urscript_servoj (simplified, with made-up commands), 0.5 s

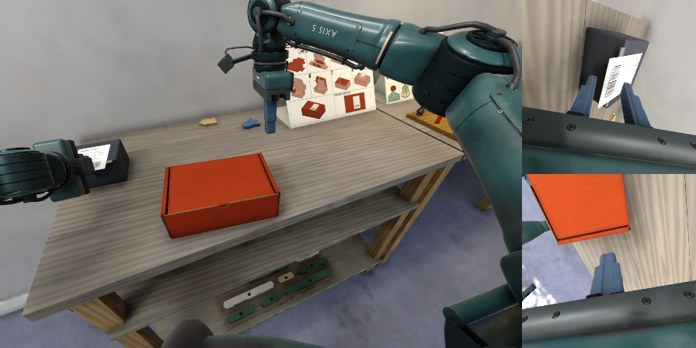R joints 106 27 -93 68 -75 103 -46, 539 -168 167, -10 0 -100, 99 -2 -10, 0. L joints 109 49 -123 106 -144 52 1, 617 258 83, 82 8 -57, 56 6 82, 35. Torso joints 271. Base. Camera 111 -24 408, 74 -21 -64, -28 -96 0
right: servoj([1.8434, 0.4666, -1.6149, 1.1853, -1.3039, 1.8049, -0.8054])
right: rq_move(255)
left: servoj([1.9011, 0.8564, -2.1442, 1.8521, -2.5201, 0.9106, 0.0114])
left: rq_move(173)
set_torso([0.271])
set_base([0.000, 0.000, 0.0000])

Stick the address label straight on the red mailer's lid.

right: rq_move(254)
left: servoj([1.8994, 0.8554, -2.1438, 1.8499, -2.5203, 0.9087, 0.0107])
left: rq_move(254)
set_base([0.000, 0.000, -0.0003])
